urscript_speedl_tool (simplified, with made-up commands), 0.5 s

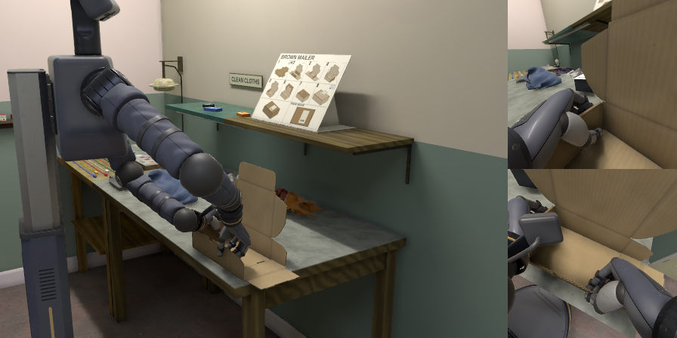R -88 608 1420, -47 88 8, 74 34 58, 0, tips 15 37 123, 20 50 125, 5 52 122, -11 54 119, -27 51 109. L -96 616 1639, 57 73 37, 11 38 -92, 27, tips 15 -25 125, 21 -68 126, 4 -68 125, -12 -69 122, -28 -70 109. Base. Camera 651, 0 24 97, 100 0 0

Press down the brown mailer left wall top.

right: speedl(in_tool([0.000, 0.000, 0.000, 0.00, 0.00, 0.00]), a=5)
right: rq_move(255)
right: set_thumb([0.000, 0.000, 0.000])
right: set_index([0.000, 0.000, 0.000])
right: set_middle([0.000, 0.000, 0.000])
right: set_ring([0.000, 0.000, 0.000])
right: set_little([0.000, 0.000, 0.000])
left: speedl(in_tool([-0.004, 0.001, 0.006, 0.01, 0.08, 0.00]), a=5)
left: rq_move(181)
left: set_thumb([0.000, 0.000, 0.000])
left: set_index([0.000, 0.000, 0.000])
left: set_middle([0.000, 0.000, 0.000])
left: set_ring([0.000, 0.000, 0.000])
left: set_little([0.000, 0.000, 0.000])
set_base([0.000, 0.000, 0.000])
